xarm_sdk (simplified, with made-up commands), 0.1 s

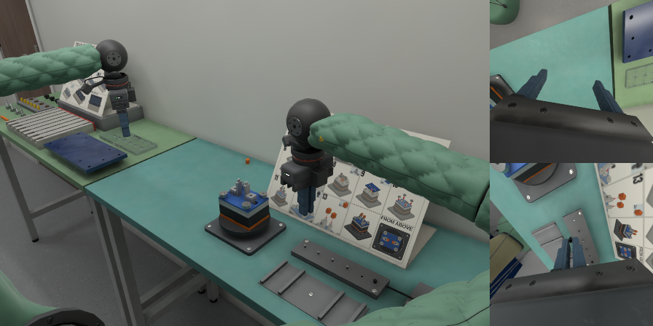R 699 -142 990, 0 0 -100, 90 -44 0, 7. L 785 460 1064, 0 0 -100, 71 71 0, 88. Camera 6 -388 1487, 77 44 -46, 47 -88 -5
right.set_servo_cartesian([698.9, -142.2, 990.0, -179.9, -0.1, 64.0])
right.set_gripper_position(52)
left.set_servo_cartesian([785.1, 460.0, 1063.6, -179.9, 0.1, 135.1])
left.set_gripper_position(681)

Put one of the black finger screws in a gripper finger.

right.set_servo_cartesian([709.0, -90.2, 1018.0, -180.0, -0.2, 68.0])
right.set_gripper_position(0)
left.set_servo_cartesian([784.8, 459.8, 1063.3, -179.9, 0.1, 135.1])
